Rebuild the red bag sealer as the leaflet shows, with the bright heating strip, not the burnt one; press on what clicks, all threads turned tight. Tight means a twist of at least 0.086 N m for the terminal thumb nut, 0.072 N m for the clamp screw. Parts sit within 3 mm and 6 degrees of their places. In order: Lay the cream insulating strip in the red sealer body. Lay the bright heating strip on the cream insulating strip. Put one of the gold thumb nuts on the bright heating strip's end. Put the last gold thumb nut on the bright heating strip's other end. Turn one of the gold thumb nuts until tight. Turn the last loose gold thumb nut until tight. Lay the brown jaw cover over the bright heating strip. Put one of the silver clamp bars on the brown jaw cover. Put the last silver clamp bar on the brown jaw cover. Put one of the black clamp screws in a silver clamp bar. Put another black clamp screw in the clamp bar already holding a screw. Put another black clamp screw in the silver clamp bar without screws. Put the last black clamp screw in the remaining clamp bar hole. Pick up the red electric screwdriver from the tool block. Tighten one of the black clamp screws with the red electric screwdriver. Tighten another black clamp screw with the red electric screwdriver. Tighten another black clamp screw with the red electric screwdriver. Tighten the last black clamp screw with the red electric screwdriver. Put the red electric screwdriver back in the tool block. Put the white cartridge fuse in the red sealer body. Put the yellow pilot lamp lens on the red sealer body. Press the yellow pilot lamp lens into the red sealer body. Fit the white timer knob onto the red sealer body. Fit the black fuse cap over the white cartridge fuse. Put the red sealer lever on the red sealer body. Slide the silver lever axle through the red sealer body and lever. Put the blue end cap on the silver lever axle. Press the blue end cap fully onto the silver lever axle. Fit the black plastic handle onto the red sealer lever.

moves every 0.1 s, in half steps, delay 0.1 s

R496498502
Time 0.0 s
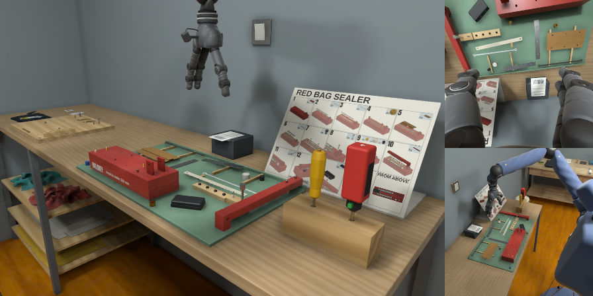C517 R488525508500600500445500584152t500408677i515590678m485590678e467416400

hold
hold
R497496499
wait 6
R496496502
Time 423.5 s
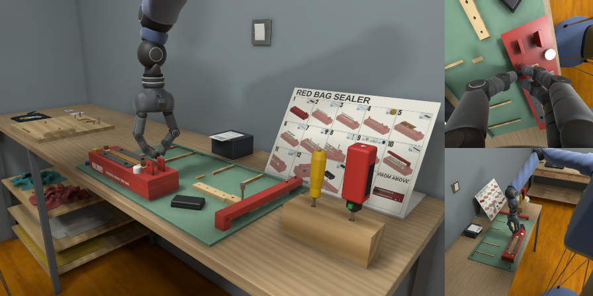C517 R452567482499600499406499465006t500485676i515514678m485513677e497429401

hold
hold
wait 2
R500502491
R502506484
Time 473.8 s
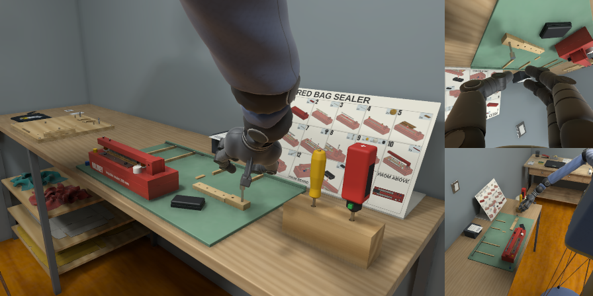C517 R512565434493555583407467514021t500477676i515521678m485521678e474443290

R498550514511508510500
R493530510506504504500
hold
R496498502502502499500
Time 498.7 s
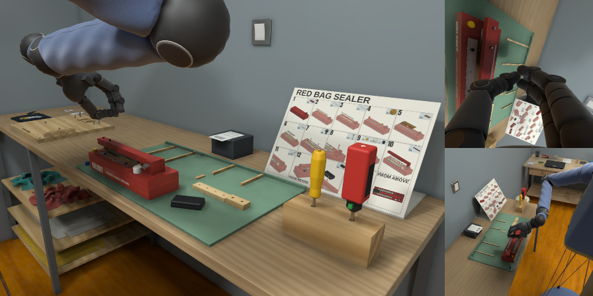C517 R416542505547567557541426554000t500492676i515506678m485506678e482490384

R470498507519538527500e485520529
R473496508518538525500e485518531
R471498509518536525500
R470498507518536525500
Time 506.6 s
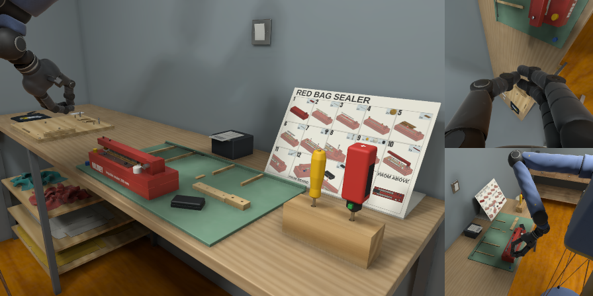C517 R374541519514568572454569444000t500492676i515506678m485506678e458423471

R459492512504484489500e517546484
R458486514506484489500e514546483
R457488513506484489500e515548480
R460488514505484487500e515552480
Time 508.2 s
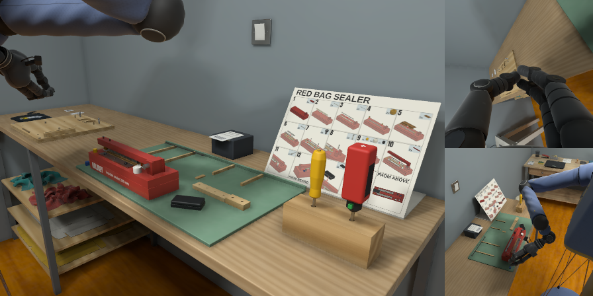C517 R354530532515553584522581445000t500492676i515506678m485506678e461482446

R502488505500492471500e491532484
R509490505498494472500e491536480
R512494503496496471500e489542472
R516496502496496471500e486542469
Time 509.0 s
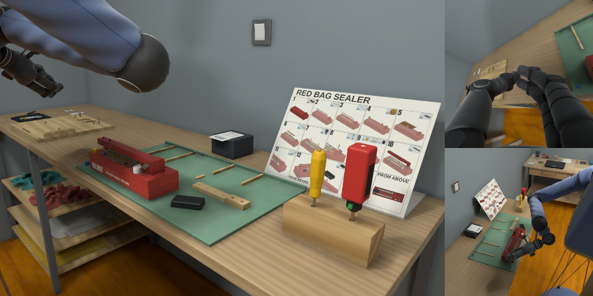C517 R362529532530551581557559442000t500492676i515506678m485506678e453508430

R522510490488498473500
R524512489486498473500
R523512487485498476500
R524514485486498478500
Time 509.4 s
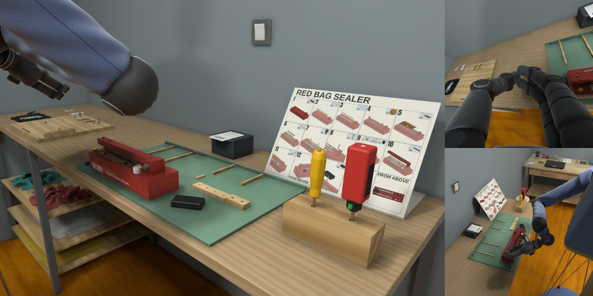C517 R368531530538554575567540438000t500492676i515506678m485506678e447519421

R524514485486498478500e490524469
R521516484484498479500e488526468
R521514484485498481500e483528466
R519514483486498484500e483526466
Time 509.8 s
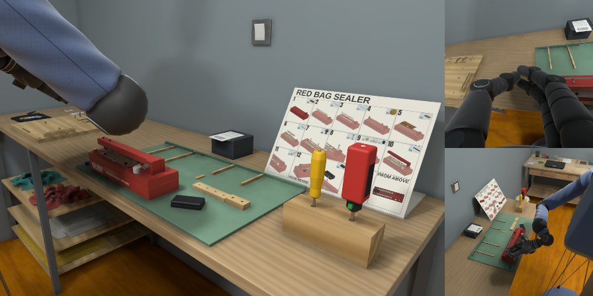C517 R374535526545556570573522436000t500492676i515506678m485506678e443525414

R517514484484498485500e484524470
R515514484485498487500e486522473
R513514485488498488500
R511510486488498488500
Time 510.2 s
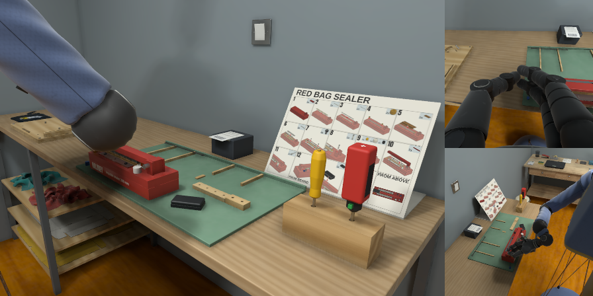C517 R378538522549559565576508435000t500492676i515506678m485506678e440530407

R510510489489498490500
R507508490492500493500
R505506491493500494500
R501504493494500496500
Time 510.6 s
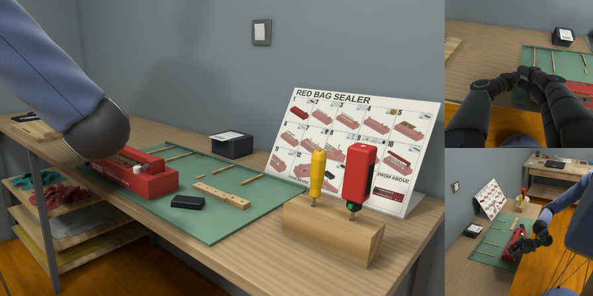C517 R380540520552560561577499436000t500492676i515506678m485506678e437533404

R500502496497500497500
hold
hold
hold
hold
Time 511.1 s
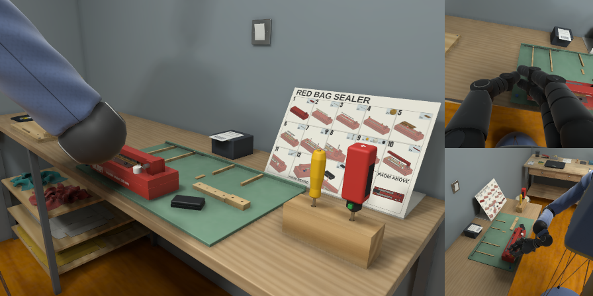C517 R381541519552560560577497436000t500492676i515506678m485506678e436534403

R495496502500498500500
R492494506502498499500
R489492509504496500500
R486490513505496502500
R481486517505494502500
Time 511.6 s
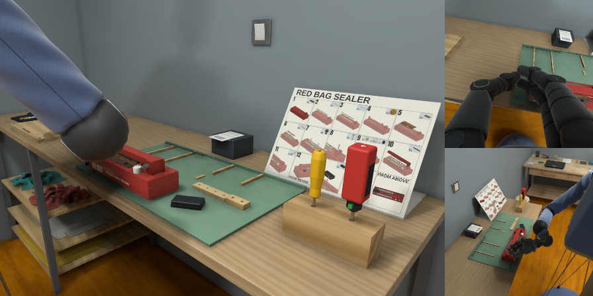C517 R379539521551559563578499438000t500492676i515506678m485506678e438532406

R478484519505494502500
R474482520508492503500
R472484521508490503500
R470482522508490503500
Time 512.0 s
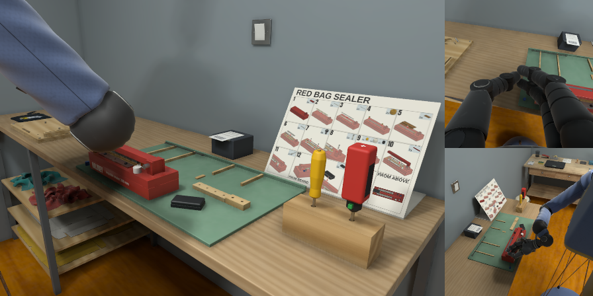C517 R375536525547557568581503442000t500492676i515506678m485506678e441527413

R466482522509488505500
R464480523509488505500
R463480521507486506500
R461484520507486506500
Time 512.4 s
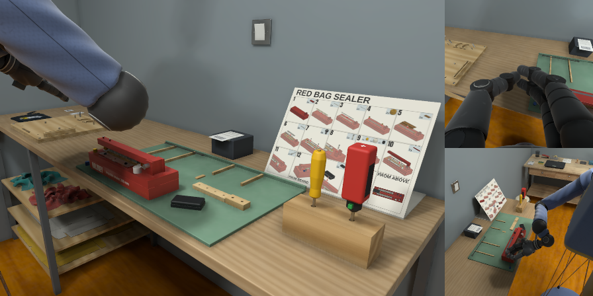C517 R368533530539553575586509449000t500492676i515506678m485506678e446519422

R459484516506486504500
R463488515504484505500
R461490511502484505500e522446545
R464492508500484504500e520448544
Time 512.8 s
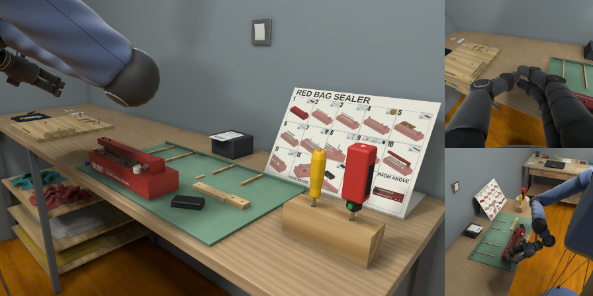C517 R359530533528550582590514460000t500492676i515506678m485506678e451507434

R465498505500484504500e517440547
R470498502499486503500e519432553
R473504499496486502500e520430548
R479508496495486502500e515426548
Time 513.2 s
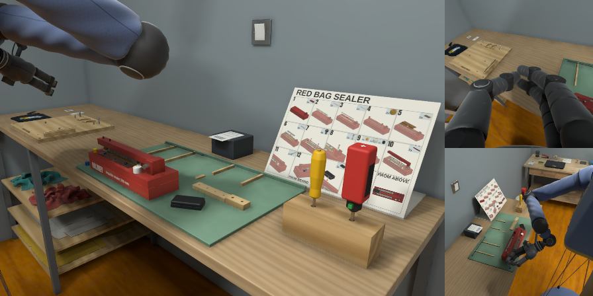C517 R352530534517551585594517471000t500492676i515506678m485506678e454493446

R486510493492488501500e514428546
R490510492491490500500e513426543
R496514486491492500500e510426542
R502516486490492498500e507420541
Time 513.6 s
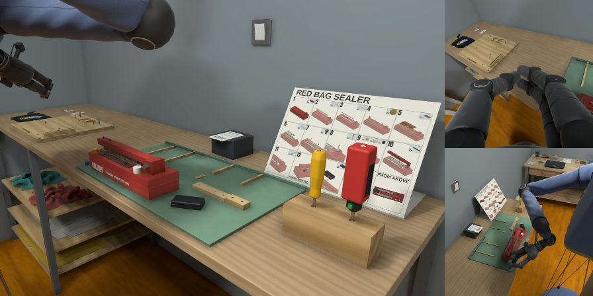C517 R350532532511554583596516478000t500492676i515506678m485506678e456477456

R509516487488494497500e506420541
R516516486487496495500e503424540
R521516484489498494500e499422538
R528516483489500494500e497426532
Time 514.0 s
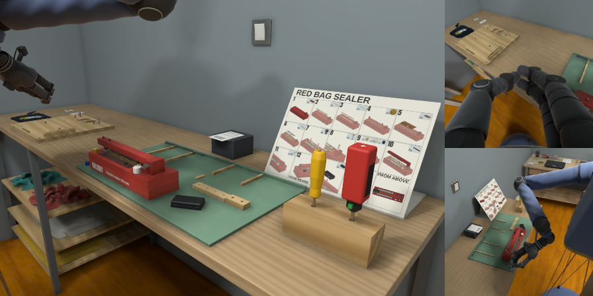C517 R353536529508560580597512481000t500492676i515506678m485506678e456461465

R530512484488500492500e495426533
R535510484488502492500e493430529
R537510485490504492500e493434527
R538508487491504491500e491438524
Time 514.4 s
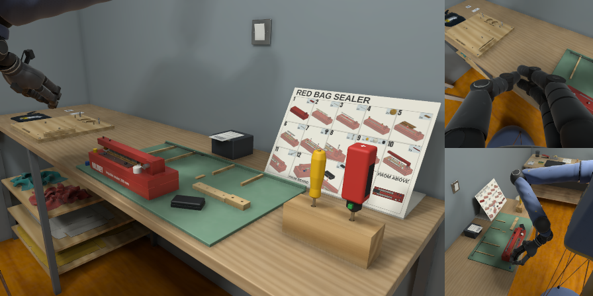C517 R361540525512565575598506480000t500492676i515506678m485506678e454446471

R538504487491504491500e493442519
R538502487491504491500e490446516
R537500490491506491500e490452518
R535498491494506492500e491458513
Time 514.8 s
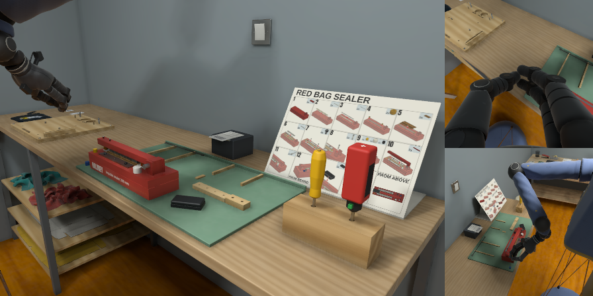C517 R370541522518568571597498477000t500492676i515506678m485506678e452435476

R532498492495506494500e493460508
R525498493495504494500e494466505
R524496494497504493500e495474509
R517496494498504495500e495484504
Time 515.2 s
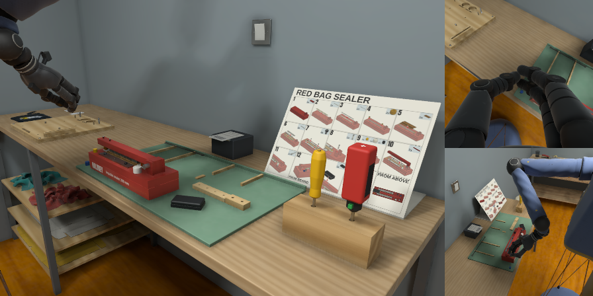C517 R377541521523569568596493474000t500492676i515506678m485506678e449427478

R512496497e503486497
R507496497498502496500e504492500
Re505500498
hold
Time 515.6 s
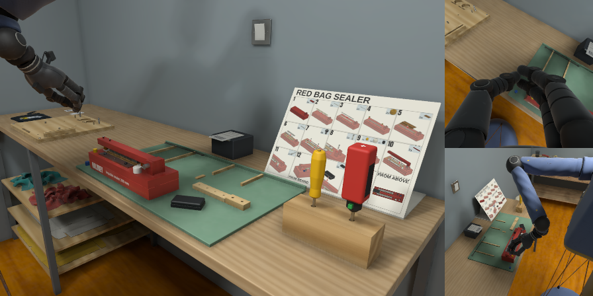C517 R381541520526569567596490473000t500492676i515506678m485506678e448425479

hold
hold
hold
hold
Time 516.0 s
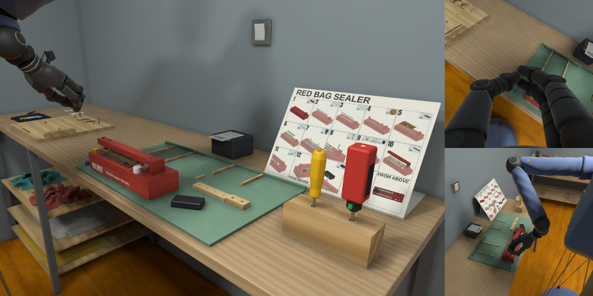C517 R381541520526569567596490473000t500492676i515506678m485506678e448425480

hold
R495498498e506496499
Re504494500
R497498497
R497498497
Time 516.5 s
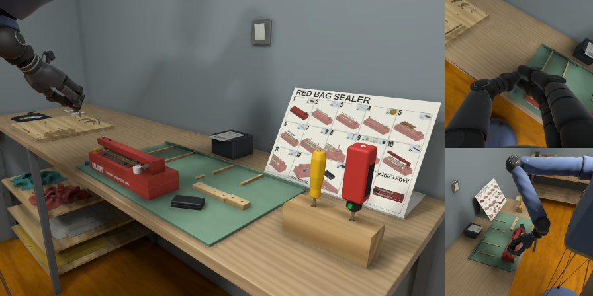C517 R380541520526569567596490473000t500492676i515506678m485506678e447424480

hold
R497502499500504504500e517498490
R500520500495520522500t500498500i500503500m500502500e537484470
R501538502490540542500t500491500i500510500m500509500e570508442
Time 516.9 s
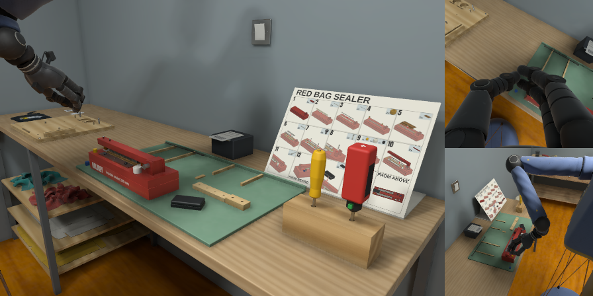C517 R381543520526572564594496466000t500492676i515506678m485506678e449423479

R500546504486552552500t500487501i500514501m500514501e585542420
R502552504485558555500t500488501i500512501
R502552505484560551500m500508500
R502552505482562548500
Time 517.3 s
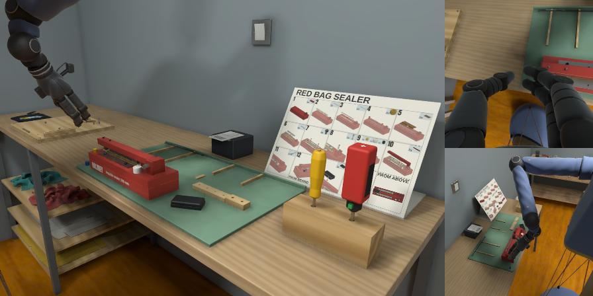C517 R382555521520587546568522430018t500478677i515519678m485519678e462434466

R501552506480564544500
R501552506478566539500
R501554506476568535500
R503554507476570530500
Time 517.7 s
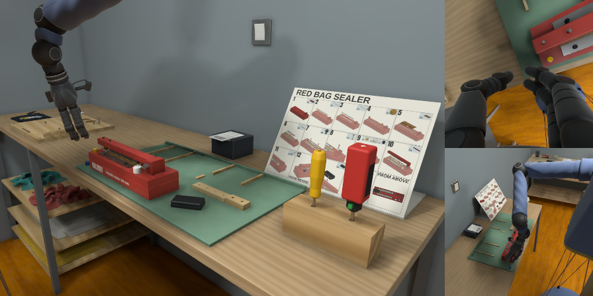C517 R382567521510597524518522404020t500478677i515520678m485521678e466448459

R504556505474572525500e487528506
R502554505473568519500e480512520
R499546507480550514500e483524510
R497536503488528508500e490534498
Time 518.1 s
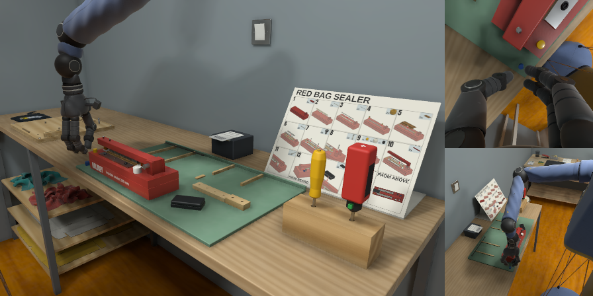C517 R383579522501600503468503405020t500478677i515520678m485521678e463454460

R500520500495512502500
hold
hold
hold
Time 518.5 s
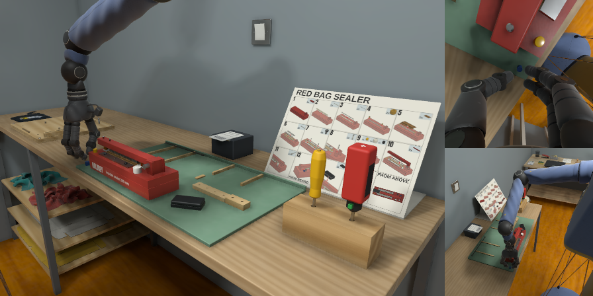C517 R383582522500600501463501407020t500478677i515520678m485521678e462457460

hold
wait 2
R499498503
hold
hold
